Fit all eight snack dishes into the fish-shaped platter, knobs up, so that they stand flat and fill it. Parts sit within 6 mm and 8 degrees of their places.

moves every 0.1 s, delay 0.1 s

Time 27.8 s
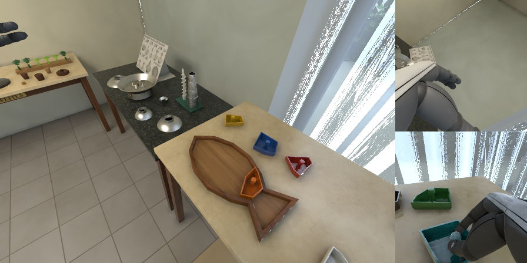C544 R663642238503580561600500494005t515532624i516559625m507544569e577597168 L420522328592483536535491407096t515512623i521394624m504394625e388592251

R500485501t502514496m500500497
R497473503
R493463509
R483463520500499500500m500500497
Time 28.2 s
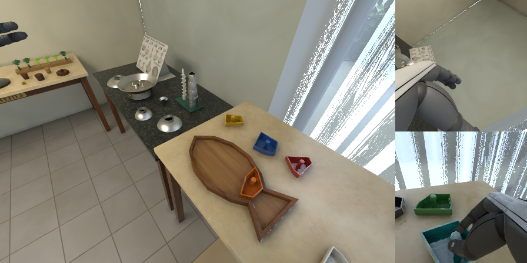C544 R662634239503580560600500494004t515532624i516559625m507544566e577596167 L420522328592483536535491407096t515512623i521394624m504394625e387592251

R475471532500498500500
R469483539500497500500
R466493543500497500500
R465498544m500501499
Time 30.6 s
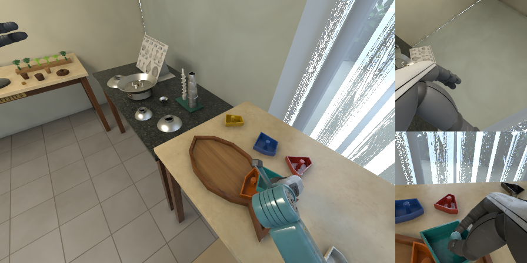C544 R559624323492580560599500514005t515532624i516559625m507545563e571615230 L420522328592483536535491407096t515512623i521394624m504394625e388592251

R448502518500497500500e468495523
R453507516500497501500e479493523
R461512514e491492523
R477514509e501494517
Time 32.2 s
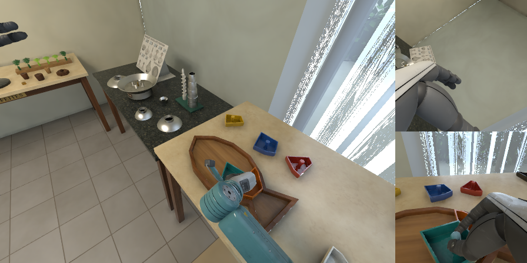C544 R534633331489577563598500517005t516532624i516559625m507545563e560613243 L420522328592483536535491407096t515512623i521394624m504394625e388592251

R500505500
R500505500
R500504500
R500505500
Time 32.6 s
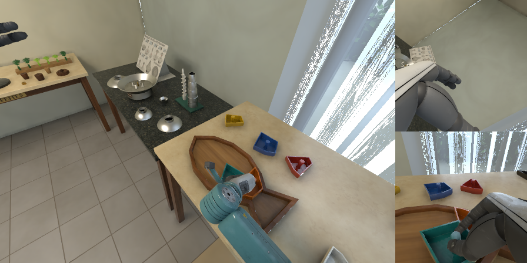C544 R534635331489577563598500517005t516532624i516559625m507545563e560613242 L420522328592483536535491407096t515512623i521394624m504394625e388592251

R500505500
R500505500
R500504500
R500505500
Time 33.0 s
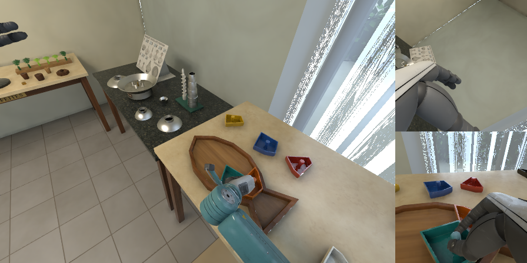C544 R534637331489577563598500517005t516532624i516559625m507545563e560613241 L420522328592483536535491407096t515512623i521394624m504394625e388592251

R500505499
R500504499
hold
hold
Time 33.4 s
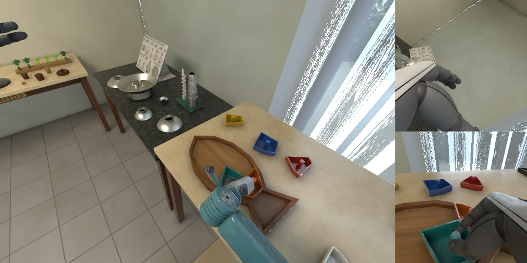C544 R534639331489577563598500517005t516532624i516559625m507545563e560613241 L420522328592483536535491407096t515512623i521394624m504394625e388592251

Rt501511497i501489497
R500500500t500504499i500496499
R500499500t500499500i500501500
Rt500499500i500501500
R500497501t500498500i500502500
R500495501t500498500i500502500
R500491500t500494500i500507500m500500502
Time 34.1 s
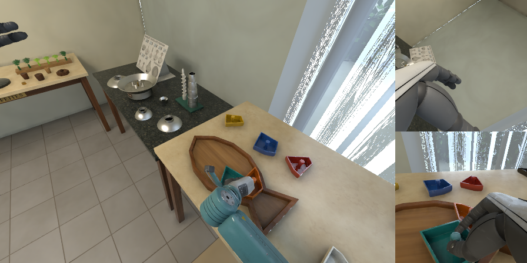C544 R534639331489577563598500517008t516530624i516561626m507545563e560613241 L420522328592483536535491407096t515512623i521394624m504394625e388592251

R501486499t500492500i500510500m500501504
R510480497500504500500t500494500m500499505e504498504
R522477494500508500500m499498508
R535482490499512500500m499498507
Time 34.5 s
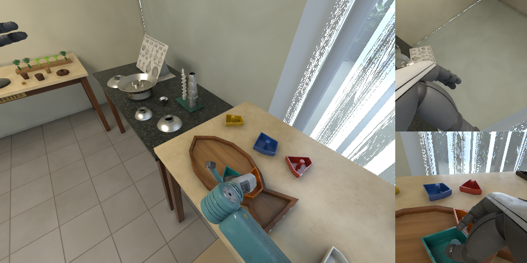C544 R535633331490577563599500516020t515523624i516570626m507545566e560613242 L420522328592483536535491407096t515512623i521394624m504394625e388592251

R545491487499515499500
R550496486500517499500e517502492
R551499486500517500500m500500501e519502492
R551500485500516500500m500500501e518501491
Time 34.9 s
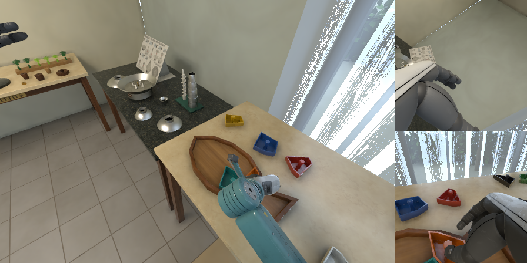C544 R553628326503577564600500495020t515522624i516572626m506543573e565614240 L420522328592483536535491407096t515512623i521394624m504394625e388592251

R551500485499516499500e516501491
R551500486499516499500e516500492
R551500486500516500500e516499493
R551500486500516500500e516498494
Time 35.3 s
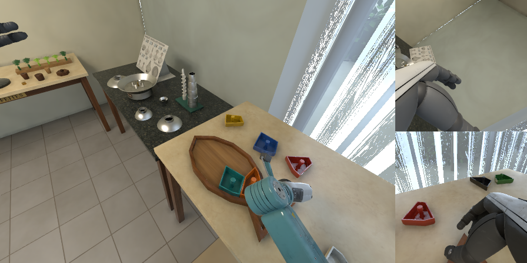C544 R576628320518577561596499473021t515522624i516572626m506543574e573614236 L420522328592483536535491407096t515512623i521394624m504394625e388592251

R551500486499516500500e513498495
R550500487499515500500e504501494
R550500486500515500500
R550500486500516499500
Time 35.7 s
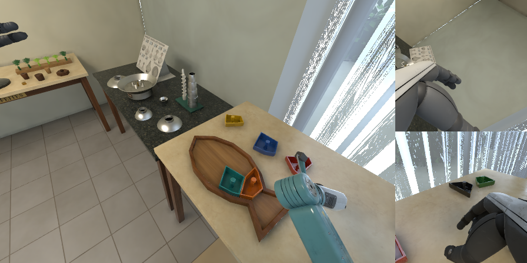C544 R595628314529578556589500454021t515522624i516572626m506543574e578614233 L420522328592483536535491407096t515512623i521394624m504394625e388592251

R551499487500516499500e502499503
R552500487500516500500
R551500486499516500500
R551499486500516500500e505495511
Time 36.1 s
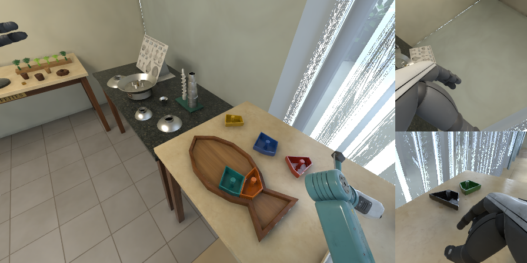C544 R617627308541578548576500435021t515522624i516572626m506543574e579613233 L420522328592483536535491407096t515512623i521394624m504394625e387592251

R551500486500516500500e505495513
R551500487500515500500e506493516
R551499487499515499500e509491519
R551501487499516500500
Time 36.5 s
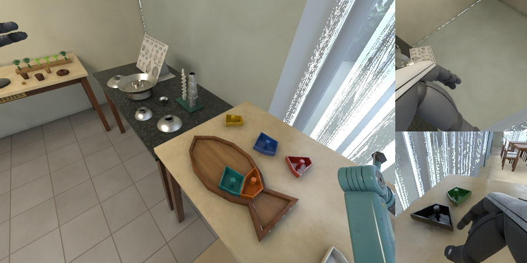C544 R642627301551578535557500418021t515522624i516572626m506543574e583611239 L420522328592483536535491407096t515512623i521394624m504394625e388592251

R550502487500516500500
R545506489500515500500
R537511490500513500500
R524513494500508499500
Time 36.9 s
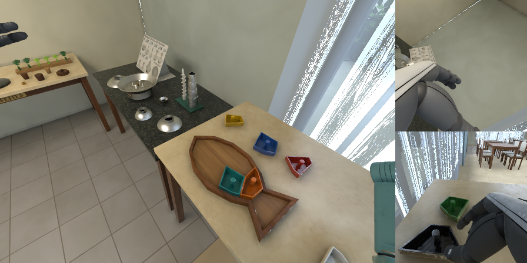C544 R663629295558579522537500407021t515522624i516572626m506543574e590605247 L420522328592483536535491407096t515512623i521394624m504394625e388592251

R512512497500504499500
R504508499
hold
hold
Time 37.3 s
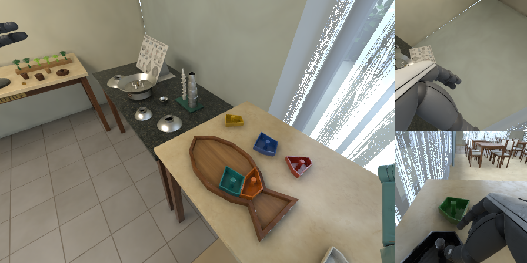C544 R670633293560578517529499404021t515522624i516572626m506543574e593601250 L420522328592483536535491407096t515512623i521394624m504394625e388592251

hold
R505506501t500504501i500494500
R511513503501499501500
R515516505t500505500i500494500
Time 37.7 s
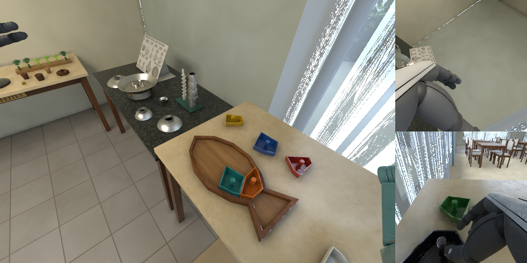C544 R672635294560578518529499404018t515523625i516570626m506543574e593601251 L420522328592483536535491407096t515512623i521394624m504394625e388592251

R515516505t500506500i500494500
R511512504t500506500i500494500
R507508502t500505500i500494500
Rt499505500i500493500
